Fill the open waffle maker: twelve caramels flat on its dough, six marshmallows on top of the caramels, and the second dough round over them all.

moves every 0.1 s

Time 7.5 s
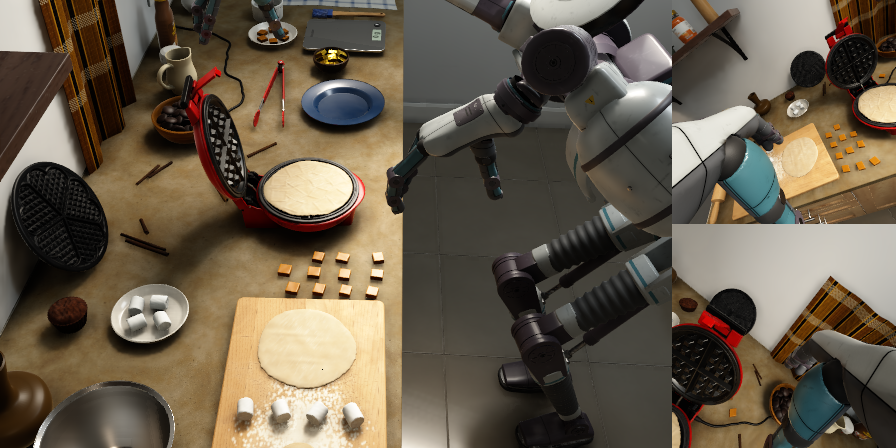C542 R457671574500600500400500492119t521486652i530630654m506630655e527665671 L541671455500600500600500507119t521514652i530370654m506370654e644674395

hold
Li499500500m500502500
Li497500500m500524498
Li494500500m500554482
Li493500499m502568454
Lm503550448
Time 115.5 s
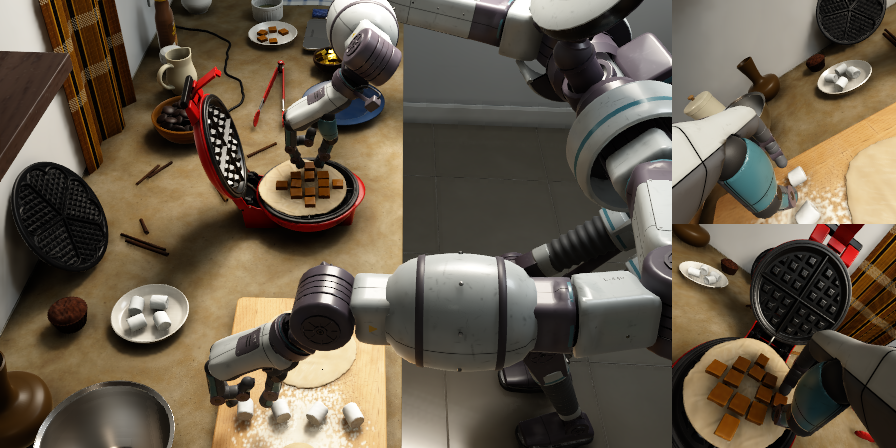C542 R489728549498600500400498499006t521539653i524577655m508555587e518690663 L468731410500600500600500501016t521467653i523416655m509445592e608668400

R500503500
R500503500
R500504500
R500504500
R500500500
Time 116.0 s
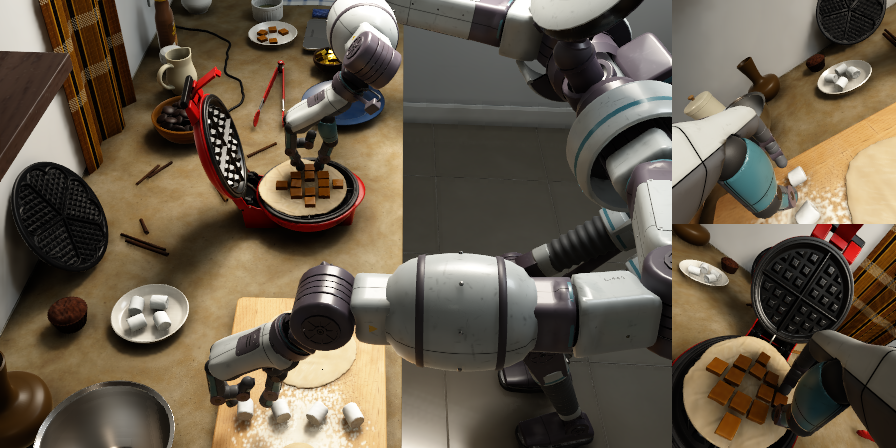C542 R489729549498600500400498499006t521539653i524577655m508555587e518691663 L468731410500600500600500501016t521467653i523416655m509445592e608668400

hold
hold
hold
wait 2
R501499500501501500500
R502498500
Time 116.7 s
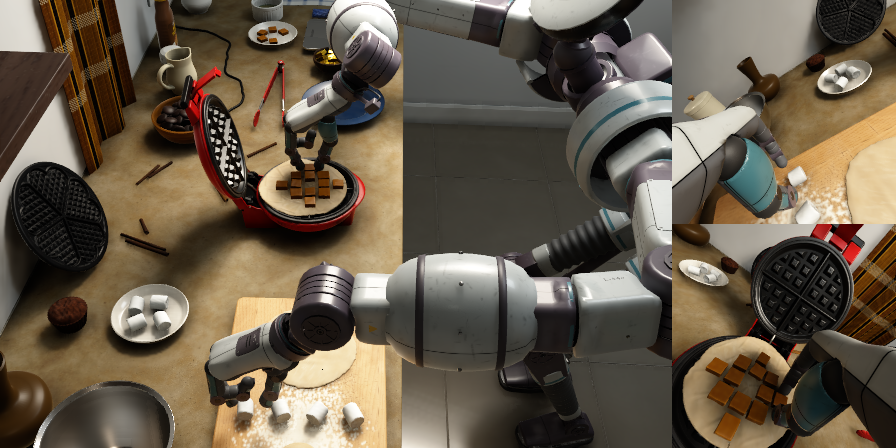C542 R489729549498600500400498500006t521539653i524577655m508555587e518691663 L468731410500600500600500501016t521467653i523416655m509445592e608668400

Rt500501500i500499500
R501499500t500499500i500501500
hold
Rt500499500i500501500
Rt500499500i500501500
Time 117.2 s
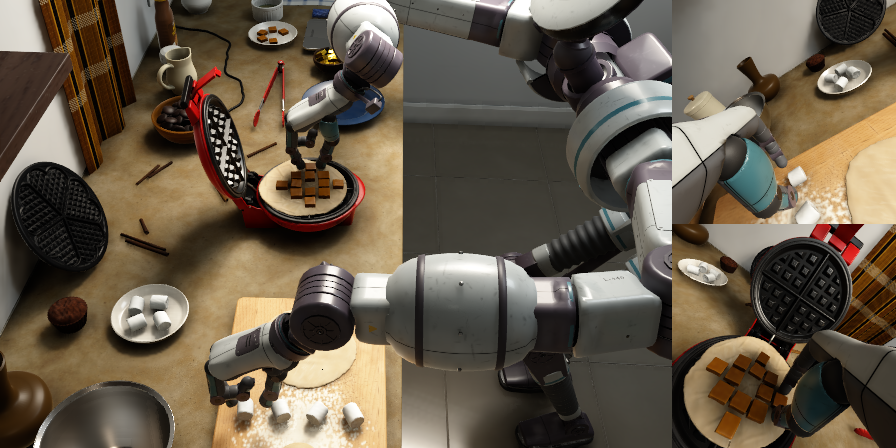C542 R489728549498600501400498500008t521538654i524578655m508555587e518691663 L468731410500600500600500501016t521467653i523416655m509445592e608668400

Rt500497500i499503500
Rt500496500i499504500
Rt500497500m500500502
Ri500501500m500499504
Rm500499504
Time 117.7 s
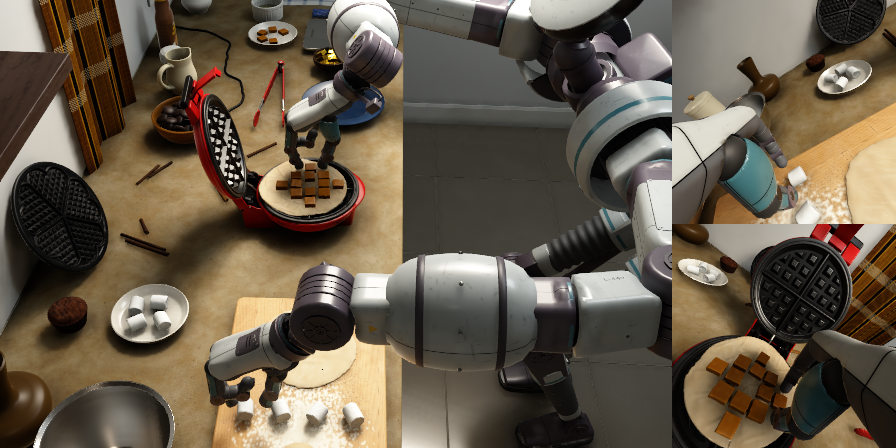C542 R489728549498600501400498500013t521535654i523582655m508555588e518691663 L468731410500600500600500501016t521467653i523416655m509445592e608668400

Rm500500503
R500499500m500500502
R500495500
R500489501m500500501
R500481504500498500500
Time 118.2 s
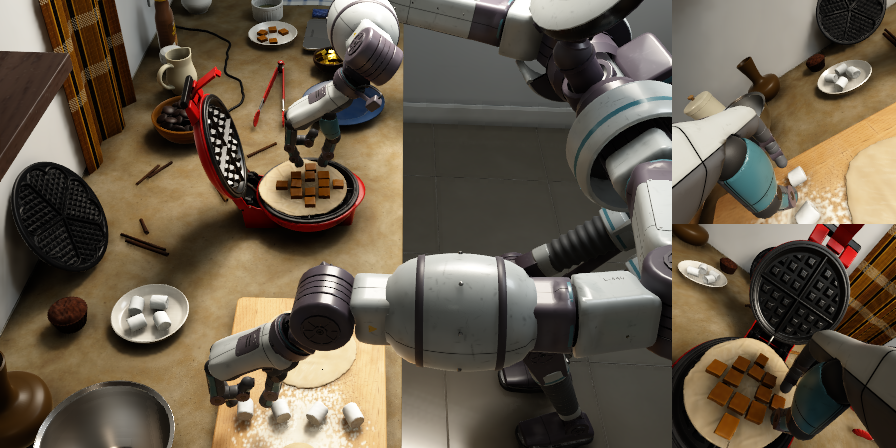C542 R489726549498600501400498500013t521535654i523581655m508554592e518690663 L468731410500600500600500501016t521467653i523416655m509445592e608668400

R499475512500495500500
R497478529500489500500e518493538
R495484546500482499500
R495489556499477499500
R495491557499475499500
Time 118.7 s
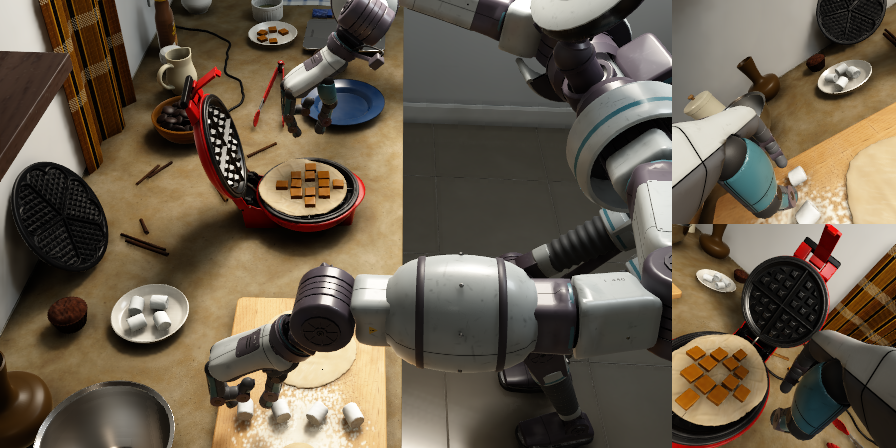C542 R488717565498600501403499476013t521535654i523581655m508554593e529689683 L468731410500600500600500501016t521467653i523416655m509445592e608668400

R495492556500474499500e545511559
R495492554500475499500e545508552
R495494548500479499500e539507541
R496497541500484499500
R497501529500490499500
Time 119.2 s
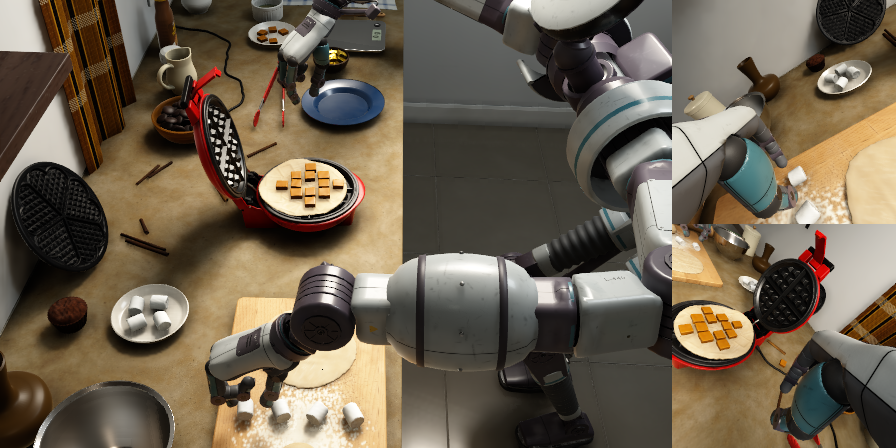C542 R486713590499600500419500441013t521534654i523581655m508554593e549694707 L468731410500600500600500501016t521467653i523416655m509445592e608668400

R498505518500494499500
R499505507
R499501502
hold
hold
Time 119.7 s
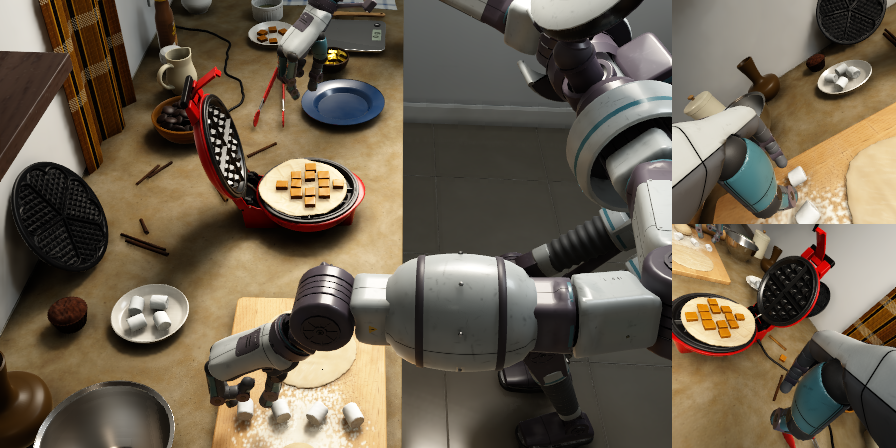C542 R485714595500600500423500437013t521534654i523581655m508554593e552695710 L468731410500600500600500501016t521467653i523416655m509445592e608668400

L496502504500498500500
L493504506500497500500
L494508505
L498511502
L500513500
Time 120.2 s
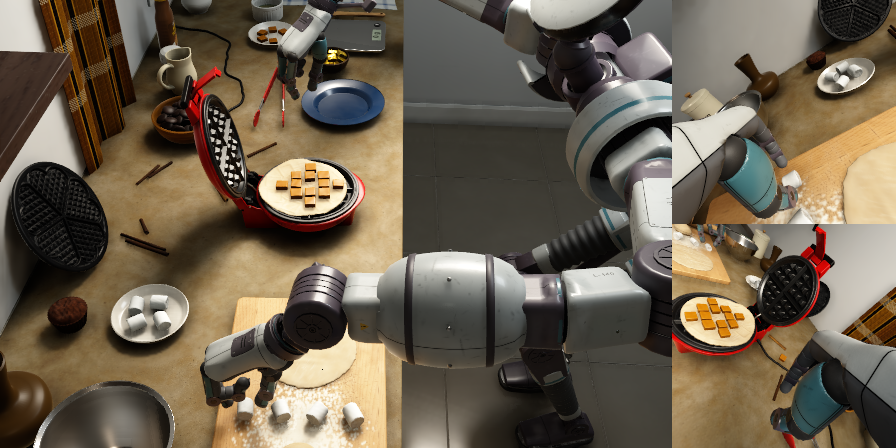C542 R485714595500600500423500437013t521534654i523581655m508554593e552695710 L466734412500600500600500504016t521467653i523416655m509445592e605667401

L500512499
L500511500
L500509501t500498500i500501500
Lt500495500i500504500
L500502500t500495500
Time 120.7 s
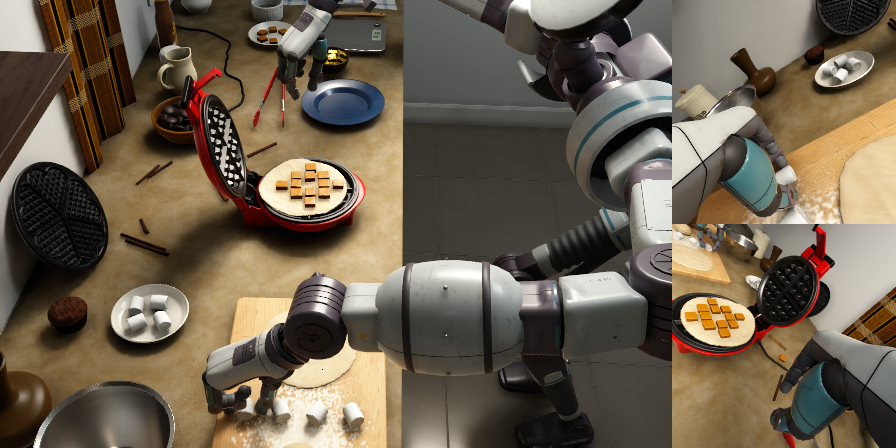C542 R485714595500600500423500437013t521534654i523581655m508554593e552695710 L466739412500600500600500504012t521465653i523418655m509445592e605668400

Lt500496500i500505500
Lt500499500i500501500
Lt500499500i500501500m500500499
Li500501500
Lm500500498
L500495500t500498500
L501489501i500501500
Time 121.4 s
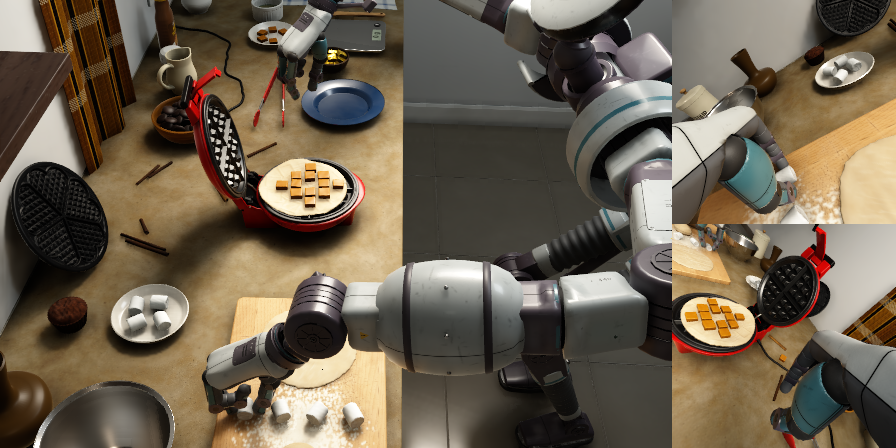C542 R485714595500600500423500437013t521534654i523581655m508554593e552695710 L466737412500600500600500504009t521462653i523421655m509445591e605668400

L501482508i500502500
L503479518
L505480534t500498499
L507485548
L508489558
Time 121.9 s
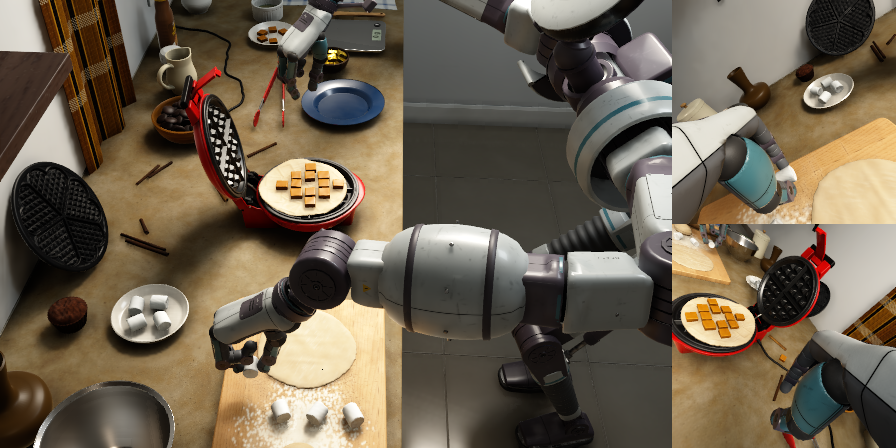C542 R485714595500600500423500437013t521534654i523581655m508554593e552695710 L469729428500600500600500504007t521461653i523422655m509445591e606664401

L509491562e495486506
L510493563
L510493563
L509493563t500499500
L509493564m500500501
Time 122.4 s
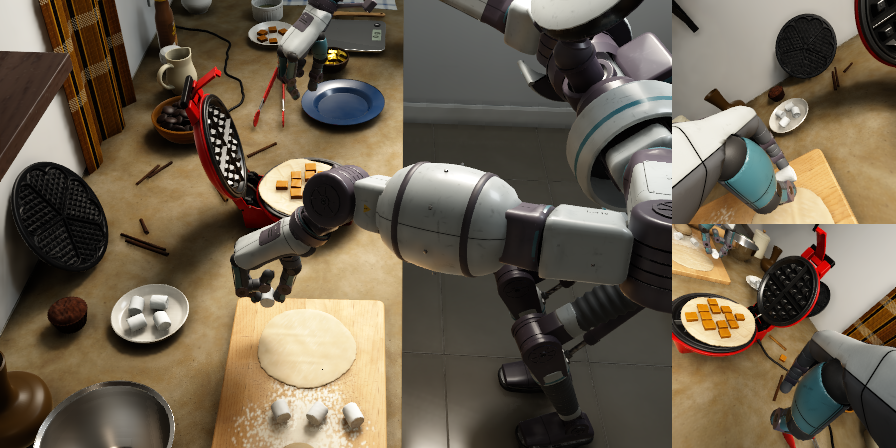C542 R485714595500600501423500437013t521534654i523581655m508554593e552695710 L473725457500600500600500504007t521461653i523422655m509445591e602654406

L509494565
L510494564e479479519
L510494563
L510494563501501500500
R500500500 L509493564
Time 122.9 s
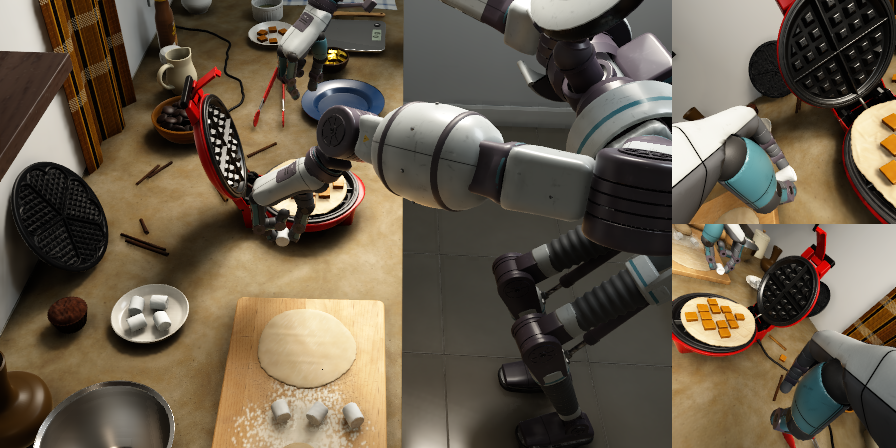C542 R485714595500600501423500437013t521534654i523581655m508554593e552695710 L479722493500600500600500503007t521461653i523422655m509445591e591642417

L509494564
L510494564
L510495564e470487530
L510496562e465505521
L508498557e463513519
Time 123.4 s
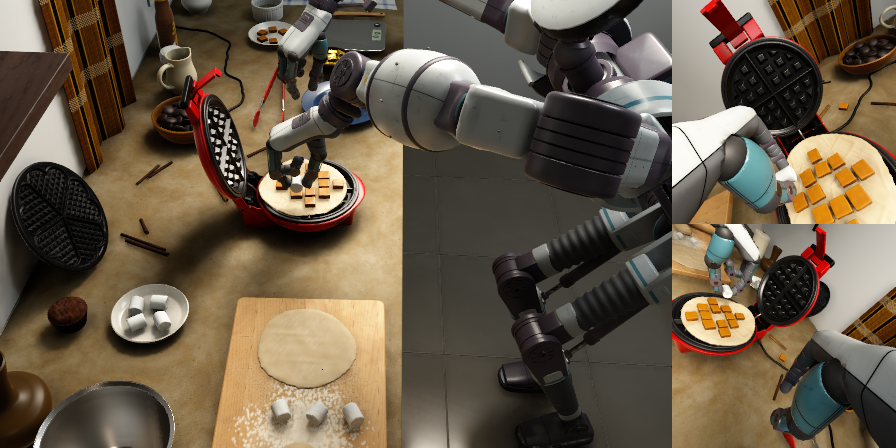C542 R485714595500600500422500437013t521534654i523581655m508554593e552695710 L484719526500600500600500503007t521461653i523422655m509445591e576633432

L507501549e466514517
L506504540e472511516
L504507526e480511511
L502508515e487510505
L501507505e494507500
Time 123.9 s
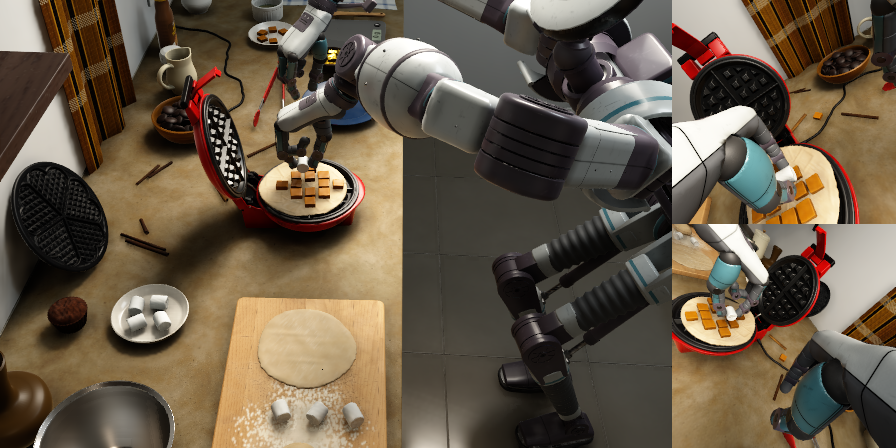C542 R485715595500600500423500437013t521534654i523581655m508554593e552696710 L486722541500600500600500503007t521461653i523422655m509445591e562639440

Le498503499
hold
hold
L499501501500498500500e497504500
L498502501500497500500e494508500
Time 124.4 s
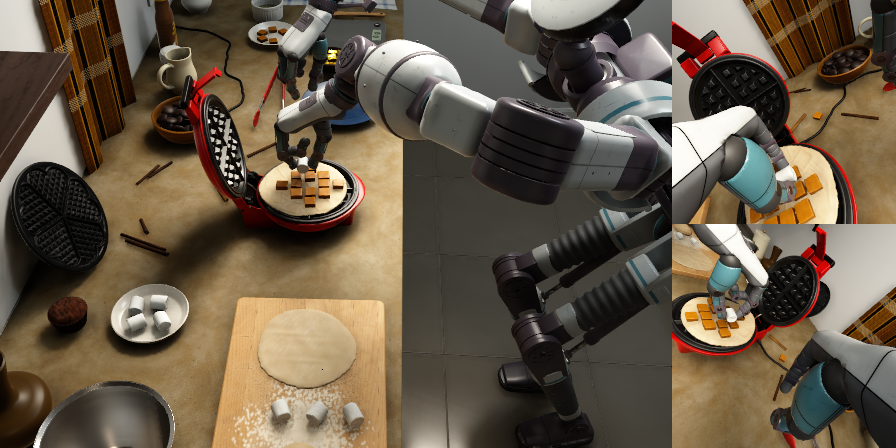C542 R485714595500600500423500437013t521534654i523581655m508554593e552695710 L486722541500600500600500505007t521461653i523422655m509445591e561640440

L498506501500497500500e492511500
L499507500e493512498
L500508500e495510498
L500505500
Lt500501500i500500499
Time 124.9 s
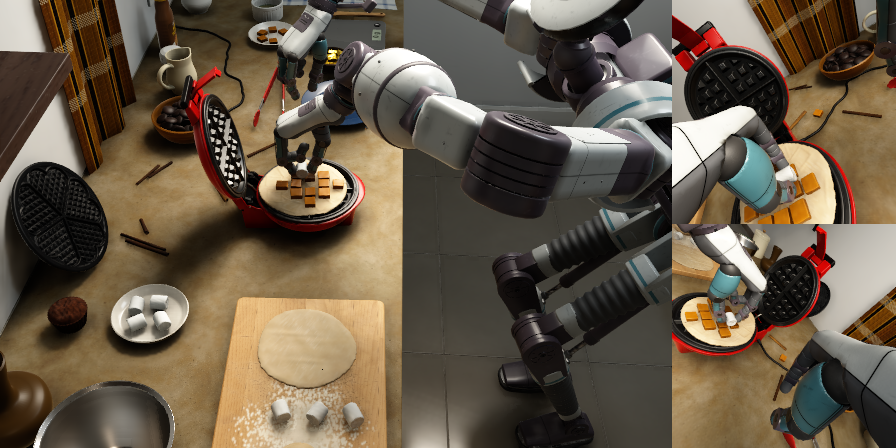C542 R485715595500600500423500437013t521534654i523581655m508554593e552695710 L486725541500600500600500507007t521461653i523422655m509445591e558645439

L500501500t500503500i500498499m499500501
Lt500505500i500496500
Lm500500501
hold
L500499500
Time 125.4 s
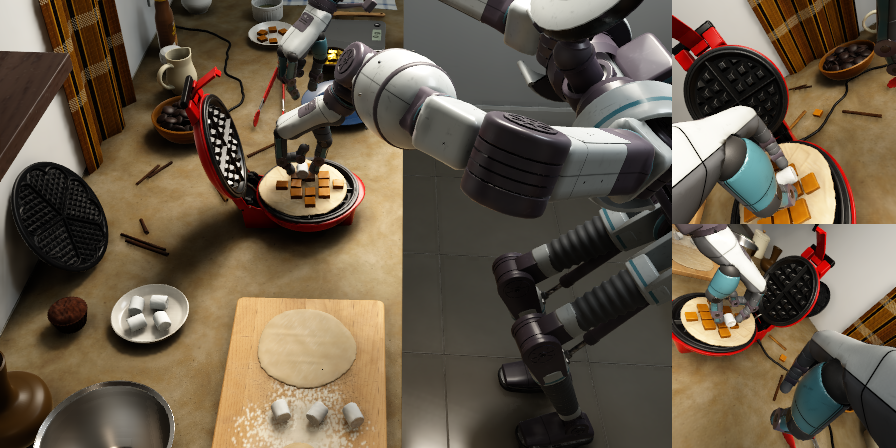C542 R485714595500600500423500437013t521534654i523581655m508554593e552695710 L486725541500600500600500507013t521466653i523419655m509445592e558645439

L500494500
L500488499t500501500i499499500
L501481495t500502500i499498500
L501477487500501500500
L502481469500503500500e524504474
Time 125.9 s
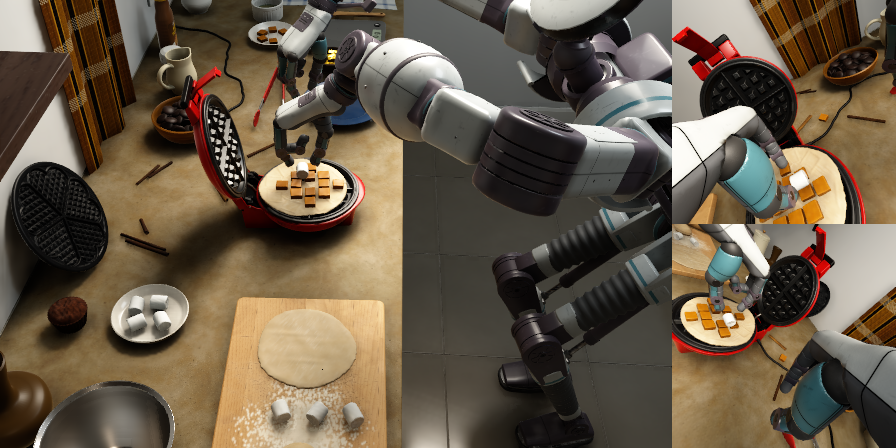C542 R485715595500600500423500437013t521534654i523581655m508554593e552695710 L486717538500600500600500505016t521467653i523417655m509445592e562643437

L503489451500504500500e533515460
L504498438500505500500e541524452
L504502433500506500500e545529452
L504504432500506499500e547531455
L504504433500506499500e548532459
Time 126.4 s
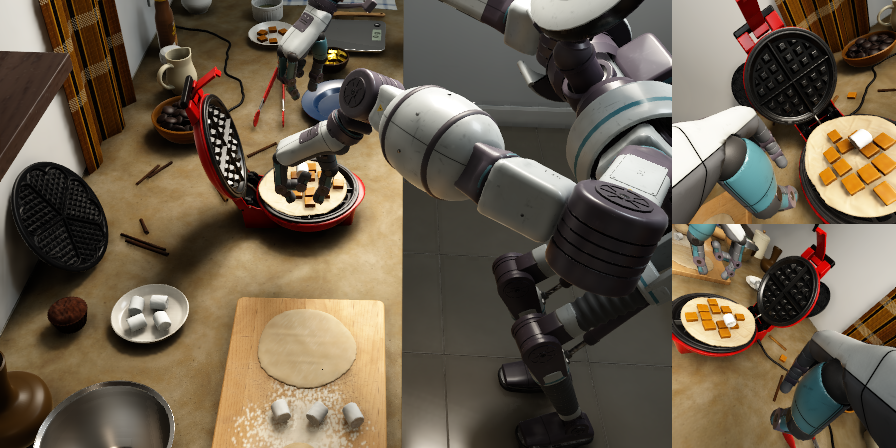C542 R485714595500600500423500437013t521534654i523581655m508554593e552695710 L488716509500600500600500497016t521467653i523417655m509445593e583654415

L505505432500507500500e548534464
L505506432500508500500e547534469
L504506432499508500500e545532474
L504507433499507499500e540532479
L504506433500507499500
